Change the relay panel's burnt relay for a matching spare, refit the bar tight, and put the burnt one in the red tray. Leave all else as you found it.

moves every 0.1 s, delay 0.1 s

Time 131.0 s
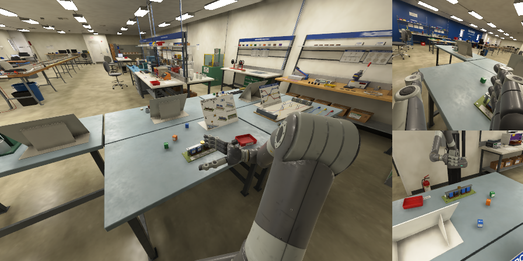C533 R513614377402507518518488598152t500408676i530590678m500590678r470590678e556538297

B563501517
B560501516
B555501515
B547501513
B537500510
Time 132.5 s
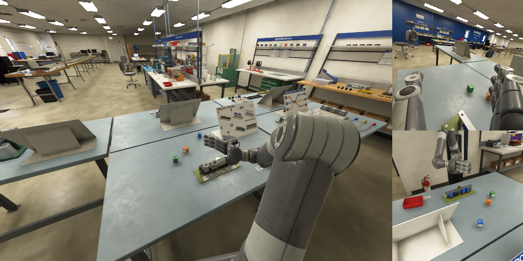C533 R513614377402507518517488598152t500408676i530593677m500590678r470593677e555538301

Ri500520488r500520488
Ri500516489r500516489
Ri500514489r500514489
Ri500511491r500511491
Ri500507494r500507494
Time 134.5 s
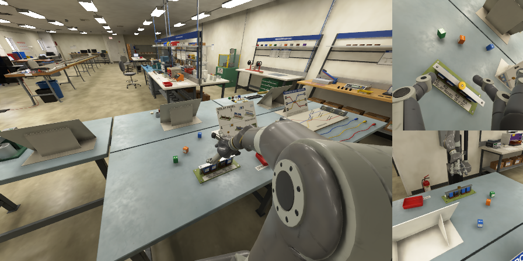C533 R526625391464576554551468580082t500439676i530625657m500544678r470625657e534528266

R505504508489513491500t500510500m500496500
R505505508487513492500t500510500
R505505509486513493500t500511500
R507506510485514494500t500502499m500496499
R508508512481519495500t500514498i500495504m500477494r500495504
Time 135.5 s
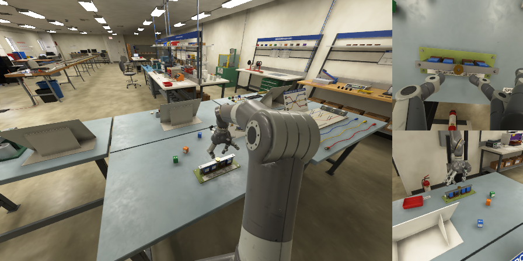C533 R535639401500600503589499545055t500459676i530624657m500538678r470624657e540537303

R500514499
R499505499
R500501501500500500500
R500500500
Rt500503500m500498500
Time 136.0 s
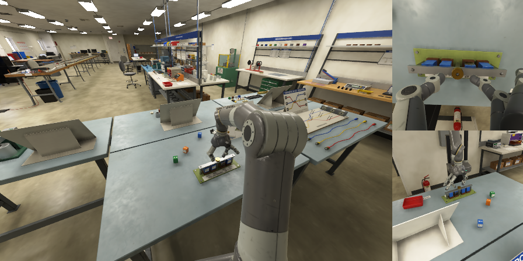C533 R536645401500600500591500542056t500459676i530624657m500539678r470624657e541540309

R499501501t500505500m500496500
R499504502t500505500m500496500
R499505502t500505500m500496500
R499505502t500504499m500496499
R500505501t500514496i500496504m500480494r500496504
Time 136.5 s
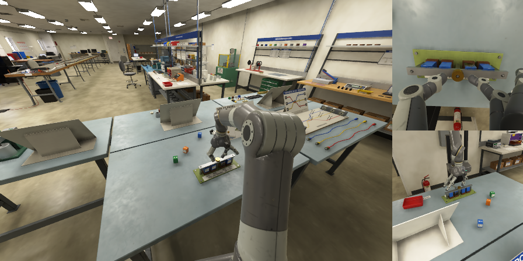C533 R535647402500600500591500542047t500464676i530624657m500534678r470624657e541540310

R500505501t500504499i500501500m500496499r500501500
R500505500t500511497i500496504m500484496r500496504
R500505500t500494502i500502498m500510504r500502498
R500506500
R500506499t500491502m500511503
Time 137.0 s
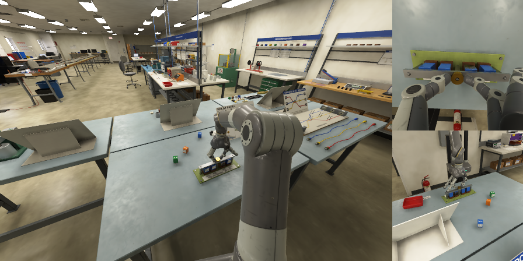C533 R535649402500600500591500542032t500471674i530622660m500526677r470622660e541541312

R500500500
hold
Rt500497501m500505501
hold
Ri500503497m500503501
Rt500500501
Rt500501500i500502498m500499500r500502498
R500499500500501500500t500506498i500500499m500491498r500500499
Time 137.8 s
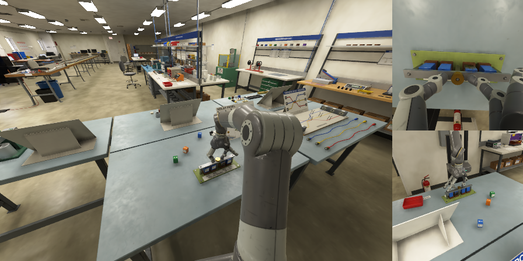C533 R535649402500600500591500542045t500465676i530622659m500534678r470622659e541541312

R500497500500504500500t500511497i500496503m500483496r500496503
R500496500500512500500t500499500i500505496m500501500r500505496
R500498500500522500500t500496501i500503497m500506502r500506494
R500500500500534500500m500509502r500509492
R500500500500543500500i500505496m500504501r500505496
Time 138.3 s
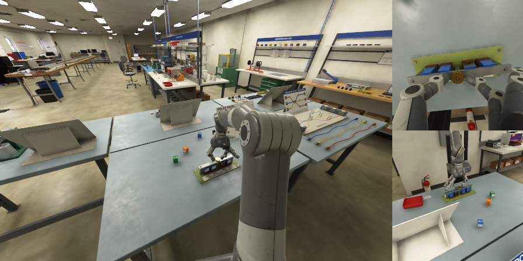C533 R535648402500600500598500518039t500468675i530619662m500530678r470620661e540541311

R500499500500547500500i500507494m500501500r500503497
R500499500500548500500r500503497
R500500500500548499500
R500500500500548499500i500503497
R500500500500548500500
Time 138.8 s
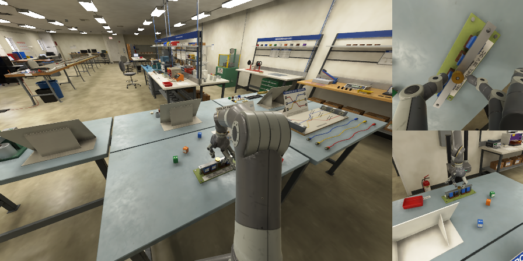C533 R535648402500600500575500433043t500466676i530623659m500532678r470625657e535541311

R500500500500548500500e495500500
R500500500500548500500i500503497
R500500500500546500500
R500500500500534500500i500504496
R500501500500520499500
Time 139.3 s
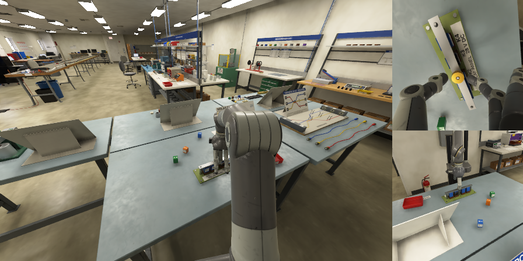C533 R535648402500600500495500400043t500466676i530622659m500532678r470625657e531541311

R500501500500513499500
R500501500500512500500
R500501500500512500500e493501501
R500502500500512500500e481503502
R499501500500512500500e472505502
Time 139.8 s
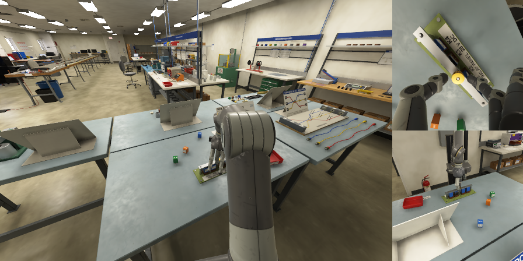C533 R535649402500600500469500405043t500466676i530622659m500532678r470625657e528541312

R499500500500512500500e467507503
R501500500500514500500e464509504
R501500500500515500500e462512505
R500500500500515500500e464514505
R500499500500509499500
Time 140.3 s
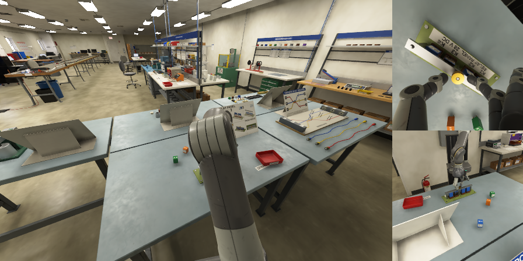C533 R535649402500600500445500417043t500466676i530622659m500532678r470625657e510546313

R500500500500503499500e491504501
Re497502501
hold
Rt500503500i500503497m500496500
Rt500505500m500495500
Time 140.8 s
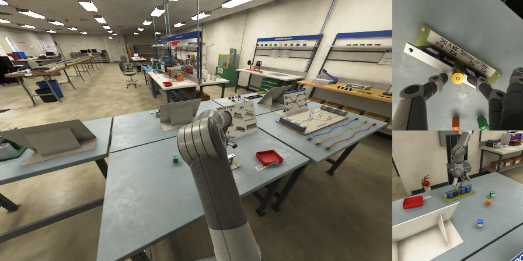C533 R535649402500600500440500420043t500466676i530622659m500532678r470625657e504548314

Rm500495500e495502500
R500499500500499500500t500504500i500503497m500495500
Rt500504500m500495500
R500500500t500504500m500495500
R500500500500499500500t500504500m500495500
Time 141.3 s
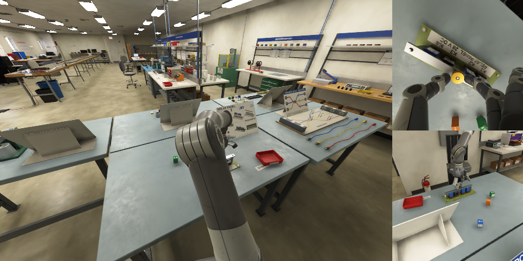C533 R535649402500600500441500419029t500472676i530621661m500524678r470625657e503549314

Rt500504500m500499500
R500500500500499500500t500501500
R500500500500497500500t500507498i500503498m500487496r500497502
R500500500500494500500t500515494i500499501m500473489r500493506
R500500500500488500500t500523490i500495504m500464482r500493506
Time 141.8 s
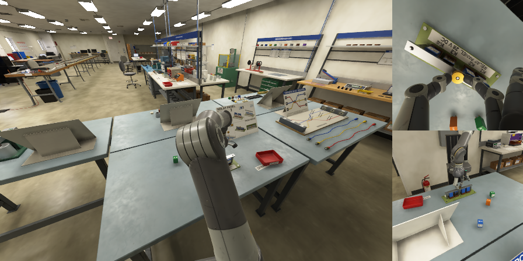C533 R535649402500600500444500417024t500475676i530622660m500522678r470623658e503548314

R500500500500482500500i500492506r500492506
R500499500500473500500i500492506m500465483r500492506
R501499500500465500500t500522491i500492506r500492506
R501499500500457501500i500492505r500492505
R500499501500452501500i500492505r500492505
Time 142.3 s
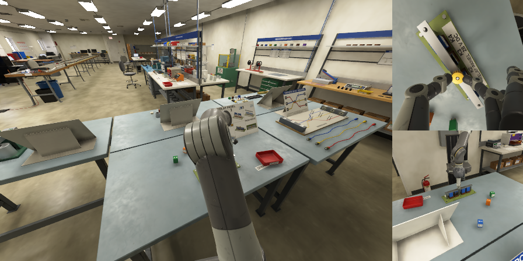C533 R535649402500600500491500400021t500476675i530611668m500521678r470611667e508546313

R500499501501450500500r500492505
R500499501501449500500i500494504r500492505
R500499501500449500500i500494503r500492504
R500500501500449500500
R500499501500449500500i500499500r500496502
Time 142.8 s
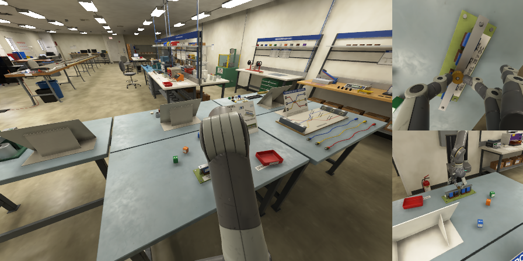C533 R535649402500600500577499436021t500477675i530601674m500521678r470599674e516543312

R500499502500449501500i500497501r500497501
R500500502500449501500
R499500502501449501500i500496502r500498501
R499500502501449500500
R499500502500449500500
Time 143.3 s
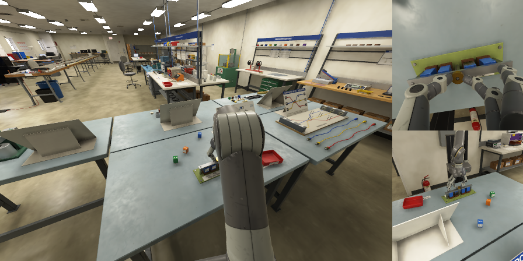C533 R535649402500600500596500528021t500477675i530597676m500521678r470595676e523542312

R499500502500449500500
R499500502500449501500
R498500501500449501500
R498500501500448500500
R498500501500449500500
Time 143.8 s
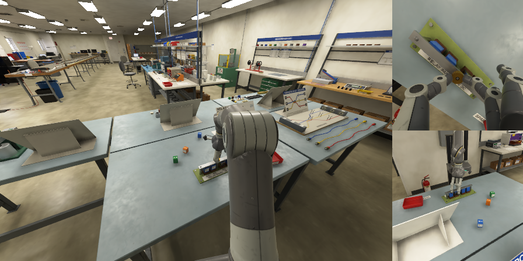C533 R535649402500600500529500596021t500476675i530596676m500521678r470595676e529541311

R498500501499449500500
R498500501499449500500
R498500500500449500500
R498500500500449500500
R498500500499449500500
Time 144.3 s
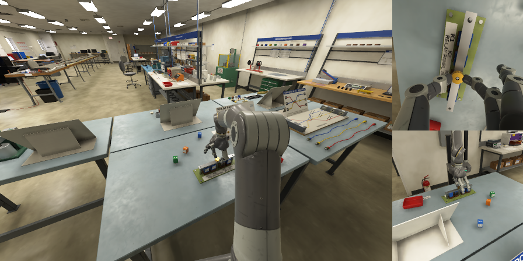C533 R535649402501600501437500577021t500476675i530596676m500521678r470595676e534541311

R498500500499449500500
R498500500500449501500
R499500500500449500500
R499500499500449500500
R499500499499449500500
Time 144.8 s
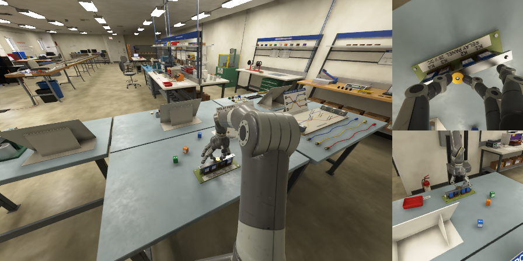C533 R535649403500600501400500490021t500476675i530596676m500521678r470595676e539541311

R499501500499449500500
R500501500500449500500
R500500500500451500500
R500500500500463500500
R500501500500476500500
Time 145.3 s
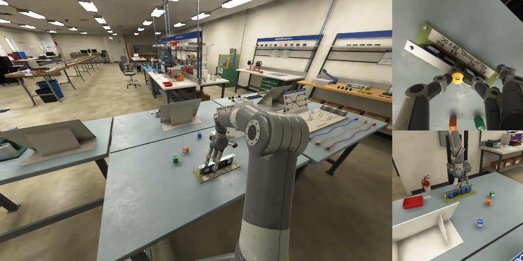C533 R535649402500600500450500414021t500476675i530596676m500521678r470595676e544542312

R500501500500483500500e512502501
R500500500500489500500e515503501
hold
hold
Rt500520492i500499500m500468485
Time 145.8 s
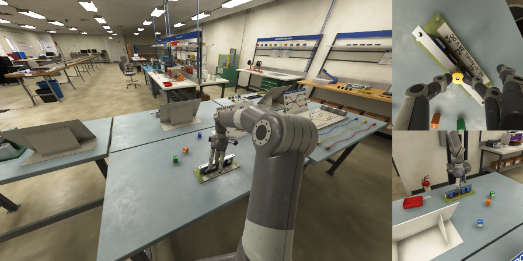C533 R535649402500600500470500404021t500476675i530596676m500521678r470595676e549542312

R500500501500502500500t500509497m500485495
R500500501500507500500t500499500i500501500m500500501
R500500500501514500500t500498500i500501500m500501500
R500500500501529500500t500497500m500502500
R500499500500544500500t500496500m500503499
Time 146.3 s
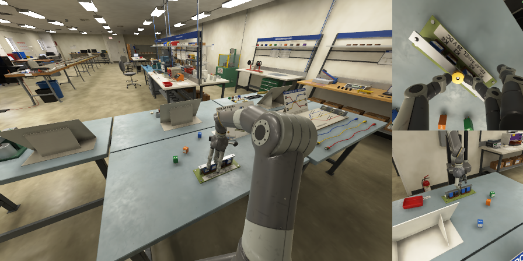C533 R535649402500600500454500411026t500474675i530596676m500523679r470595676e548542312

R500499500500550500500t500495500i500510494m500505499r500511494
R500500500500551500500t500495500i500517490m500505499r500519490
R500500500500551500500t500498500i500522486m500503500r500520488
R501499500500551500500i500518488r500516489
R500499500500551500500i500512491r500506495
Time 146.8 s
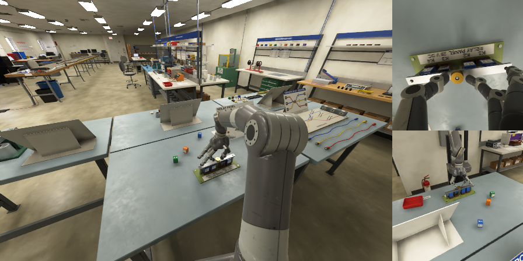C533 R535648402500600500401500486036t500469675i530615665m500529678r470614666e544541312

R500500500500551500500i500506495r500506495
R500501500500551500500i500503497r500505495
R500500500500551500500
R500500499500551500500i500503497
R500500500500551500500r500506495
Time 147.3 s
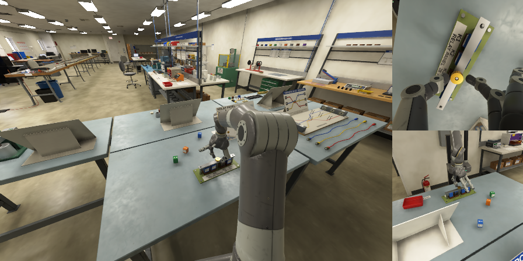C533 R535648403500600500434500575036t500469675i530621660m500529678r470616665e538541312

R500500500500551500500
R500499500500551500500
R500499499500551500500i500504496r500505496
R500500500500551500500r500505496
R500500500500551500500r500505496
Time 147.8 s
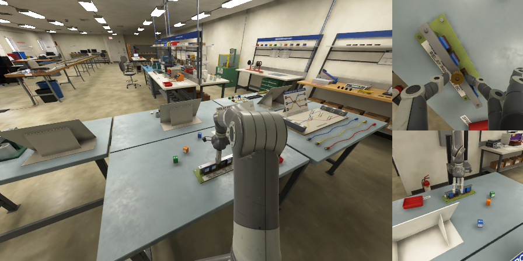C533 R535648402500600500526500596036t500469675i530622659m500529678r470620661e533541311

R500500500500551500500r500504496
R500500500500551500500
R500500500500551500500
R500500500500551500500
R500500500500551500500
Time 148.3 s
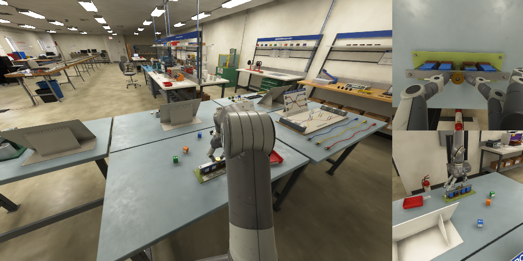C533 R535648402500600500595500531036t500469675i530622659m500529678r470624657e528541312

R500501500500551499500
R500500500500551499500
R499500500501551500500
R500500500501550500500
R500500500500550500500
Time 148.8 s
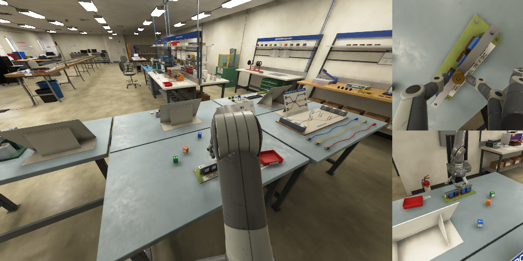C533 R535648403500600500579500438036t500469675i530622659m500529678r470625657e522542312

R500500500500551500500
R500500500500551500500e490503501
R500500500500551500500
R500501500500551500500
R500501500500549500500
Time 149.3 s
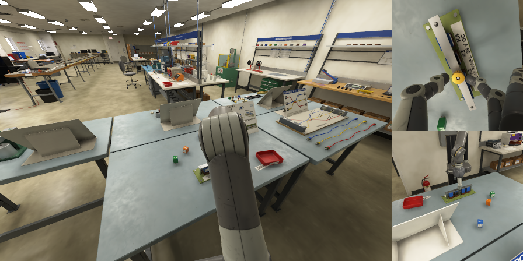C533 R535648403500600500492500400036t500469675i530622659m500529678r470625657e516543312

R500501500500538500500e483506503
R500501499499526500500e476510504
R500501499499516500500e475511504
R499500501500507499500
hold
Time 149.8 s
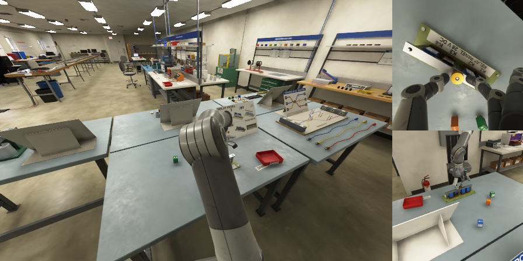C533 R535649402500600500440500420036t500469675i530622659m500529678r470625657e505548314

hold
hold
R500499499t500504500i500503497m500496500e498501500
R501499499500499500500e495502500
R500500500m500496500e497502501
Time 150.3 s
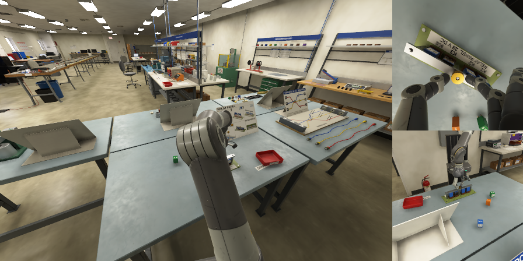C533 R535649402501600500440500420033t500471675i530622660m500527678r470625657e504548314

R500500501500499501500t500504500m500496500
R500500500500498500500m500496500
R500499500500496500500t500504500m500501500
R500499500500490500500t500499501m500499500
R500500500500482500500t500504499i500502498m500492498r500498502
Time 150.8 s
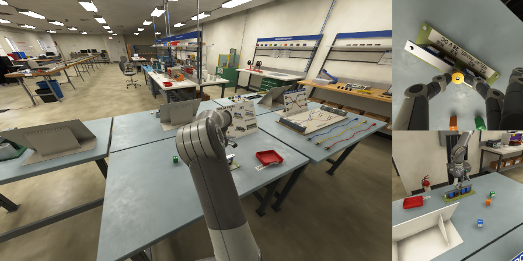C533 R535648403500600500445500416027t500475676i530621660m500525678r470625657e503548314

R500500499500468500500t500508497i500499501m500484495r500493506
R501500500500455500500t500512495i500495504m500479492r500493506
R501500500500450500500t500512496i500493506m500482493r500492506
R501500501500449500500t500513496i500492506m500480493r500492506
R501499501500449500500t500512496i500493505r500492506
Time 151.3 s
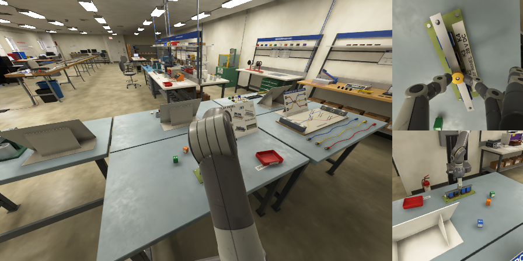C533 R535649402500600500516500401022t500476675i530616665m500522677r470616664e510545313

R501499501500450501500i500495503r500492505
R501500501500450501500i500499501m500480492r500492505
R500500501501449500500r500492505
R500500501501449500500i500503498r500492505
R500500502500450500500r500492504
